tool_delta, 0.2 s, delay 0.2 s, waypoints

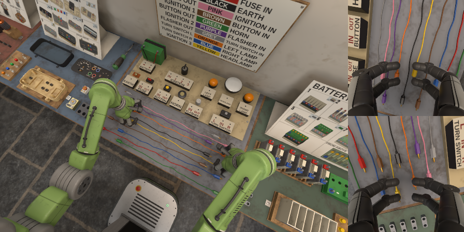R 204 739 66, -10 99 14, 62 -5 78, 22, tips 18 -19 131, 18 19 131, -18 19 131, -18 -19 131. L -190 740 269, 19 98 4, -29 10 -95, 22, tips 18 19 131, 18 -19 131, -18 -19 131, -18 19 131. Base. Camera 790, -1 94 34, 100 1 0

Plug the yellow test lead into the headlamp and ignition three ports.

R476471520514482481499t500500500i500500500m500500500r500500500 L501531521488483519501t500501500i500500500m500500500r500500500 B500500500
